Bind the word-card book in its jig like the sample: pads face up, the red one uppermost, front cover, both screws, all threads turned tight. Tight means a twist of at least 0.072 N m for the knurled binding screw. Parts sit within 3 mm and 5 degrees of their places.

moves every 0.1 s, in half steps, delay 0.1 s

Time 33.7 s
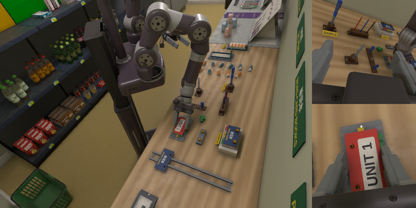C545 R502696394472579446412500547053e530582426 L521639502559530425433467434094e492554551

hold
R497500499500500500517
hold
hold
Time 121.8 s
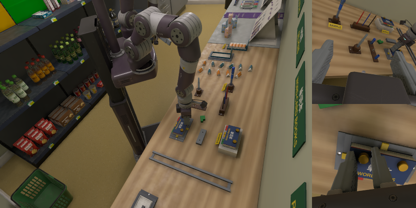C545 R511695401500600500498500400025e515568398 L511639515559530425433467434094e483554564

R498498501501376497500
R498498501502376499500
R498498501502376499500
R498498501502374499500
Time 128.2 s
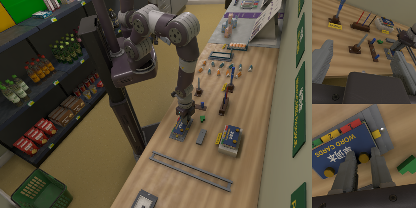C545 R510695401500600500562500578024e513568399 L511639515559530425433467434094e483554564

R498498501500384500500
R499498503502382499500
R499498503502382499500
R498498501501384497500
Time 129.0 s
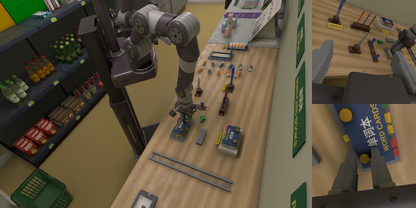C545 R511695401500600500415500553024e513568399 L511639515559530425433467434094e483554564

R498498501502384499500
R498498501502384499500
R498498501499390498500
R498500501499430498500
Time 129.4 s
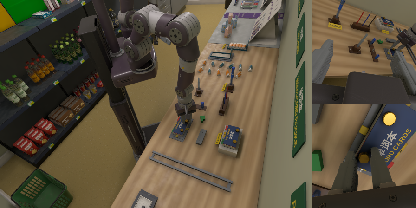C545 R510695401499600500404500471024e513568399 L511639515559530425433467434094e483554564

R498500501500472500500
R498498501
hold
R498498501500510500476
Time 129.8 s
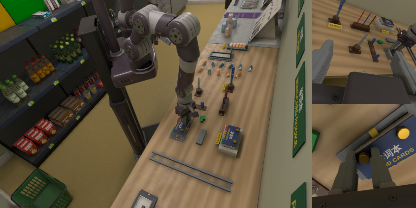C545 R510695401499600500418500442024e513568399 L511639515559530425433467434094e483554564

R498498501500550500500
R498498501500592500500
R498498501498614501500
R498498501498620501500
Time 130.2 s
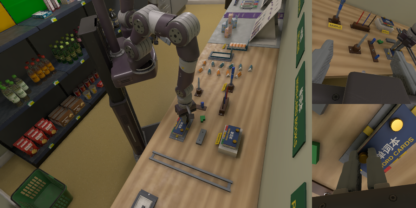C545 R510695401500600500404500473015e513568399 L511639515559530425433467434094e483554564

R498498501498620501500
R498498501498620501500
R500498500498620501500
R500498500498618501500
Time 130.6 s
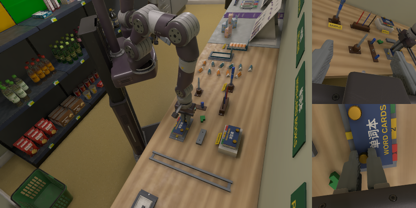C545 R510695401500600500417500555015e513568399 L511639515559530425433467434094e483554564

R498498501500618500500
R498498501500620500500
R498498501498620501500
R498498501498620501500
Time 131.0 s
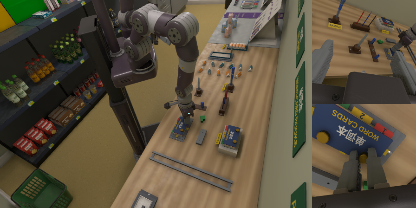C545 R510695401500600500488500599015e513568399 L511639515559530425433467434094e483554564

R498498501498620501500
R498498501500618500500
R498498501500618500500
R498498501498620501500
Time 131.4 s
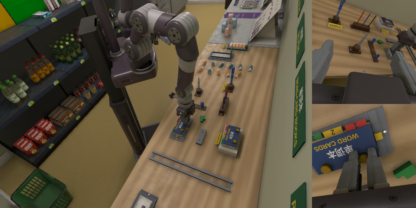C545 R510695401500600500567500574015e512568400 L511639515559530425433467434094e483554564

R498498501498620501500
R498498501498620501500
R498498501498620501500
R498498501498620501500
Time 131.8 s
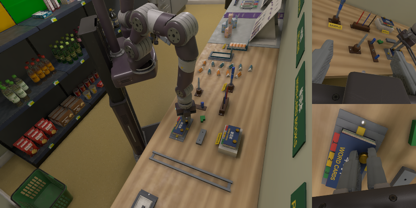C545 R510695401500600500600500496015e512568400 L511639515559530425433467434094e483554564

R498498501498618501500
R498498501498618501500
R498498501498620501500
R498500501500614500500
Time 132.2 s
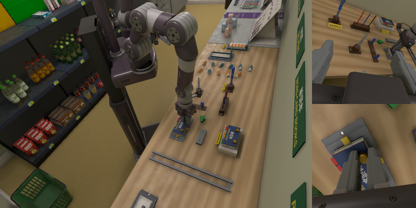C545 R510695401499600500563500422015e512568401 L511639515559530425433467434094e483554564

R498498501500494500500
hold
hold
R500498500500500500500
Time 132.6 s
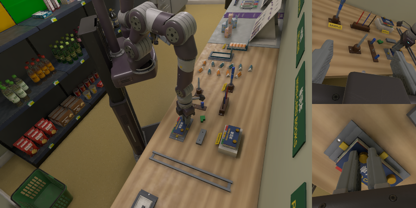C545 R510695401499600500546500411015e511568401 L511639515559530425433467434094e483554564

hold
hold
R498498501500520500500
R498498501500546500500
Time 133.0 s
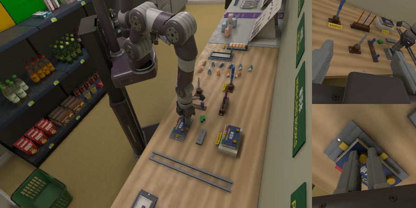C545 R510695401499600500545500411015e511568401 L511639515559530425433467434094e483554564

R498498501498568501500
R498498501497580499500e503500501
R498498501497576499500
R498498501500566500500
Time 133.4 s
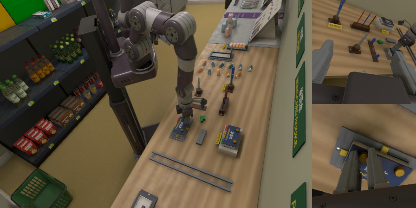C545 R510695401499600500504500400015e511568402 L511639515559530425433467434094e483554564

R498498501500552500500
R498498501500540500500
R500498500500528500500
R500498500500520500500
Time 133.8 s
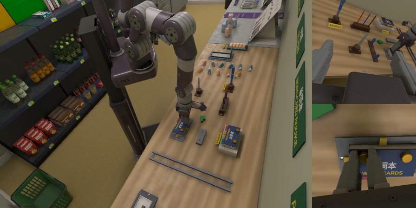C545 R510695401499600500466500406015e510568402 L511639515559530425433467434094e483554565

hold
R498498501500504500500
hold
hold
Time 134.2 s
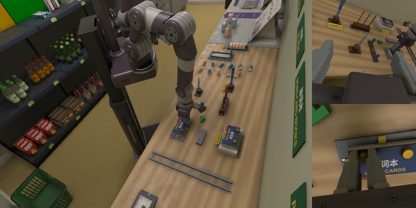C545 R510695401499600500457500410015e510568402 L511639515559530425433467434094e483554565

R498498501500500500526
hold
hold
hold
R498494501
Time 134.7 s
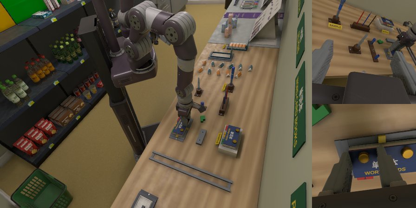C545 R510695401499600500457500410041e510568402 L511639515559530425433467434094e483554565

R498476501
R498452501
R498424501
R498408501
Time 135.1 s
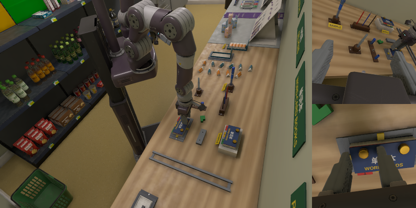C545 R510690401499600500457500410041e509563403 L511639515559530425433467434094e483554565

R498402501500500500500
R498410501
R498430501
R500454500
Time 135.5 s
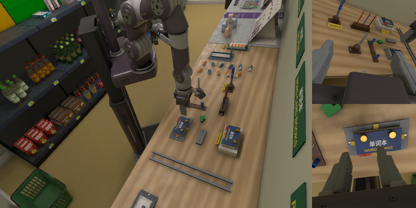C545 R510671401500600500457500410041e501545410 L511639515559530425433467434094e483554565

R500478500
Re535484468
R498498501
Re536490465
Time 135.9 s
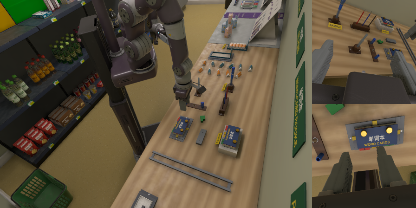C545 R510665401499600500457500410041e498540412 L511639515559530425433467434094e483554565

hold
hold
hold
hold
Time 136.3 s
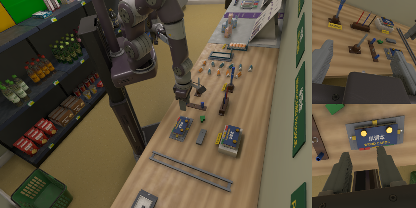C545 R510665401499600500457500410041e498540413 L511639515559530425433467434094e483554565

hold
hold
hold
hold
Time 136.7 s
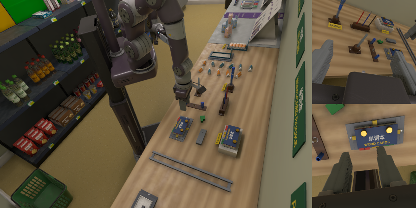C545 R510665401499600500457500410041e498540413 L511639515559530425433467434094e483554565

done
